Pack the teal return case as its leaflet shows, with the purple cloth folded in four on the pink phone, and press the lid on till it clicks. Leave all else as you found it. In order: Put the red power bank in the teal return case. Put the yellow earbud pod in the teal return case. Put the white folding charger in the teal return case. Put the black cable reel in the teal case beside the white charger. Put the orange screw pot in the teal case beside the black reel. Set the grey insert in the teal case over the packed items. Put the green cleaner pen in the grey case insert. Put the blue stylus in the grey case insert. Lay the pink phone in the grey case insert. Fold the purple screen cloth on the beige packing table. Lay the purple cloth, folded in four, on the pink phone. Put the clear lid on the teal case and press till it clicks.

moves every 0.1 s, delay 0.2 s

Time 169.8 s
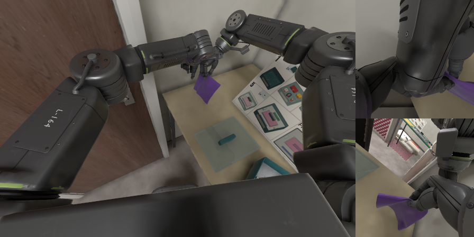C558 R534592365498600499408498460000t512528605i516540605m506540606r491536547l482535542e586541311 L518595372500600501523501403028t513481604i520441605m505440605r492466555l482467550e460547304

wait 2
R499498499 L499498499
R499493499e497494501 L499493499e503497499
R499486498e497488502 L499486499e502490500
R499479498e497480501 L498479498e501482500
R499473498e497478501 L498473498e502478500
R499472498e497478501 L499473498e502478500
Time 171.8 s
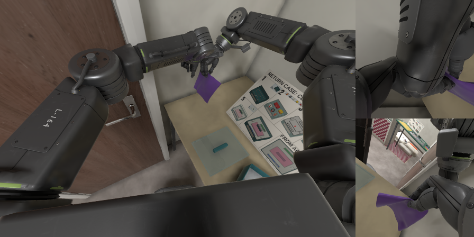C558 R534591365498600499408498460000t512528605i516540605m506540606r491536547l482535542e586540310 L518594372500600501523501403028t513481604i520441605m505440605r492466555l482467550e460546304

R499475498e497477502 L498476498e502476500
R499481498e496478503 L498481498e502479500
R499489499 L499488498
R499495499
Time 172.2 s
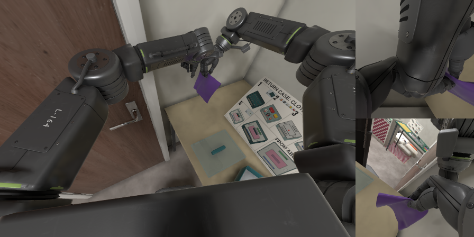C558 R534591365498600499408498460000t512528605i516540605m506540606r491536547l482535542e586541310 L517594372500600501523501403028t513481604i520441605m505440605r492466555l482467550e460546304

hold
hold
hold
hold
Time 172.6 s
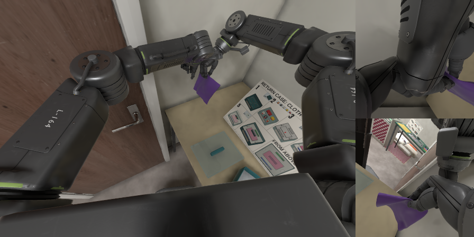C558 R534593365498600499408497460000t512528605i516540605m506540606r491536547l482535542e586541311 L517596372500600501523501403028t513481604i520441605m505440605r492466555l482467550e460547304

hold
B499499502
B496498506
B495497508
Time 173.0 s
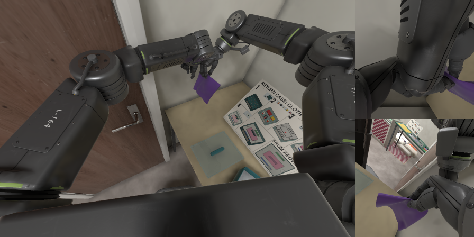C558 R534593365498600499408498460000t512528605i516540605m506540606r491536547l482535542e586541310 L517595372500600501523501403028t513481604i520441605m505440605r492466555l482467550e460547304

hold
R499498497
hold
hold
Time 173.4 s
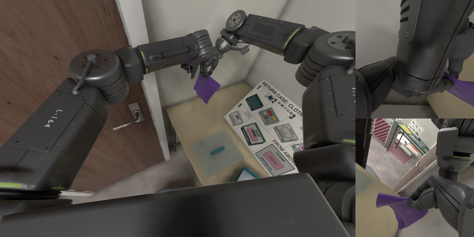C557 R534592365498600499408498460000t512528605i516540605m506540606r491536547l482535542e586541311 L517595372500600501523501403028t513481604i520441605m505440605r492466555l482467550e460547304

hold
hold
hold
hold
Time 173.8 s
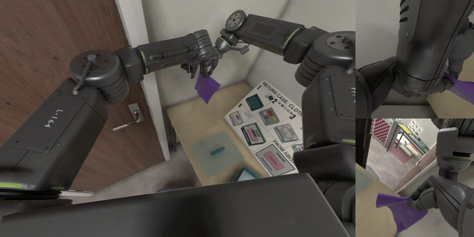C558 R534593365498600498408498460000t512528605i516540605m506540606r491536547l482535542e586541310 L517596372500600501523501403028t513481604i520441605m505440605r492466555l482467550e460547303

hold
hold
hold
hold
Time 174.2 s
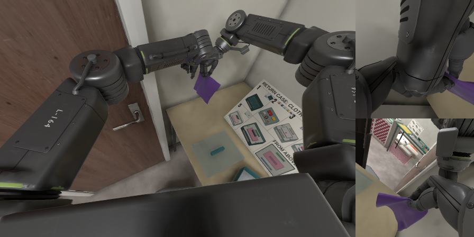C558 R534592365498600499408498460000t512528605i516540605m506540606r491536547l482535542e586541310 L517595372500600501523501403028t513481604i520441605m505440605r492466555l482467550e460547304

hold
hold
hold
hold
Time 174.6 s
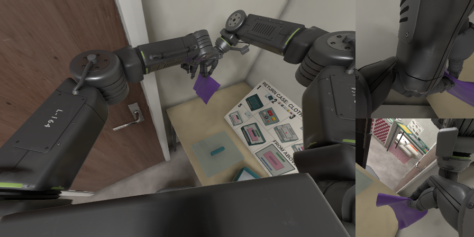C558 R534592365498600499408498460000t512528605i516540605m506540606r491536547l482535542e586541310 L517595372500600501523501403028t513481604i520441605m505440605r492466555l482467550e460547304

hold
hold
hold
R501502498
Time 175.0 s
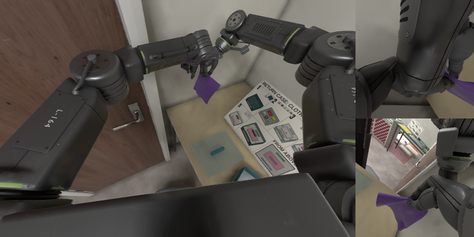C558 R534592365498600499408498460000t512528605i516540605m506540606r491536547l482535542e586541310 L517595372500600501523501403028t513481604i520441605m505440605r492466555l482467550e460547304

R511517499
R522535501
R530547500501500500500
R532547496e511522496
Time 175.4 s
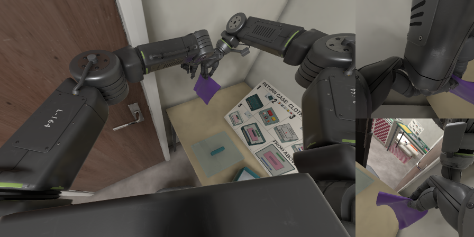C558 R536596365498600499408498460000t512528605i516540605m506540606r491536547l482535542e587542310 L518595372500600501523501403028t513481604i520441605m505440605r492466555l482467550e460547304

R530535482501498500500e521513489
R528521466501496500500e534504480
R525509452501495499500e542498471
R525502444501494499500e545494464
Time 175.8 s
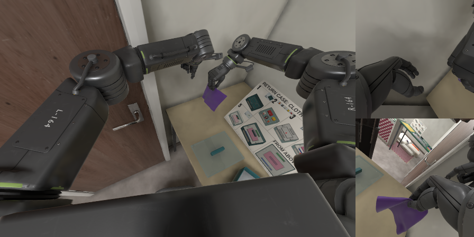C558 R547611362498600499409497459000t512528605i516540605m506540606r491536547l482535542e591549308 L517595372500600501523501403028t513481604i520441605m505440605r492466555l482467550e460547303

R524499441501494499500e543494461
R524498440500494499500e539496460
R524498440500494499500e535499459
R524498440499494499500
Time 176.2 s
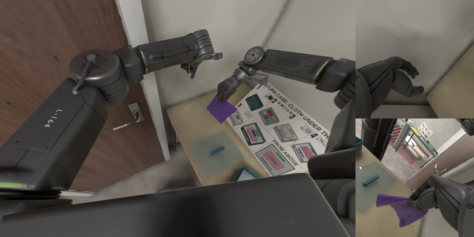C558 R557613344499600501412499453000t512528605i516540605m506540606r491536547l482535542e607548296 L517595372500600501523501403028t513481604i520441605m505440605r492466555l482467550e460547304

R524498440499494500500
R524498440499494500500
R524498440500493499500
R523498441500493499500
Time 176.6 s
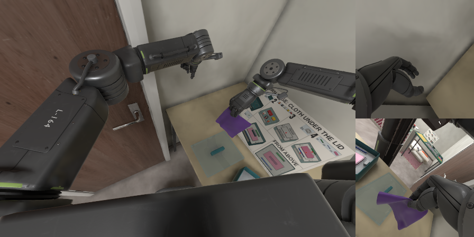C558 R566613323499600502415500447000t512528605i516540605m506540606r491536547l482535542e620548279 L517595372500600501523501403028t513481604i520441605m505440605r492466555l482467550e460547304

R520498449500494499500
R516499457499496499500
R513499464499496499500
R515499463499496499500
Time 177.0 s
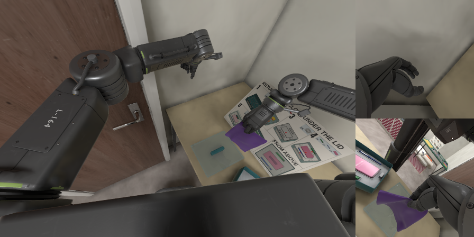C557 R574612304500600503419501441000t512528605i516540605m506540606r491536547l482535542e628551260 L517595372500600501523501403028t513481604i520441605m505440605r492466555l482467550e460547304

R519499455500495499500
R524501448500494499500
R528503446499493500500e498468454
R530506447498493500500e495461460
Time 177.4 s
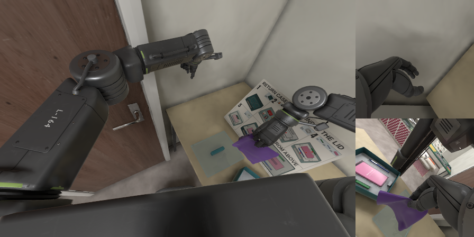C558 R580612290500600503423502437000t512528605i516540605m506540606r491536547l482535542e631551245 L517595372500600501523501403028t513481604i520441605m505440605r492466555l482467550e460547304

R531507449497493501500e492457468
R532508452497493500500e490457475
R531508453497492501500e488457485
R527507460498493500500e489462493
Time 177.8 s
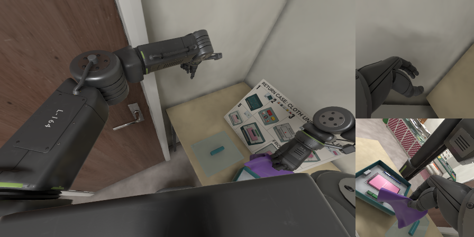C557 R591615272499600501428500430000t512528605i516540605m506540606r491536547l482535542e629539230 L517595373500600501523501403028t513481604i520441605m505440605r492466555l482467550e460548305

R517504474e492474500
R508501487e496486504
hold
hold
